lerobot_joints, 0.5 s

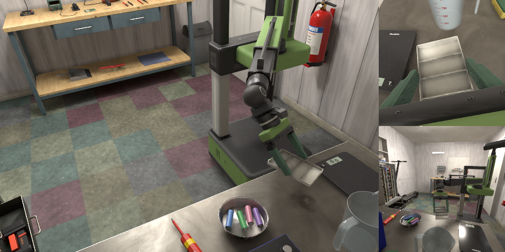R joints 43 189 40 -72 111, 736 -422 841, 64 23 -73, 34 -94 0, 89. Torso joints 528. Camera 1243 -987 1502, -76 31 -58, 42 91 -6
{"j1.pos": 42.6, "j2.pos": 189.5, "j3.pos": 39.5, "j4.pos": -71.5, "j5.pos": 111.0, "grip.pos": 81, "t1.pos": 528.1}

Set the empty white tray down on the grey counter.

{"j1.pos": 42.5, "j2.pos": 190.2, "j3.pos": 39.0, "j4.pos": -71.6, "j5.pos": 111.3, "grip.pos": 76, "t1.pos": 470.2}
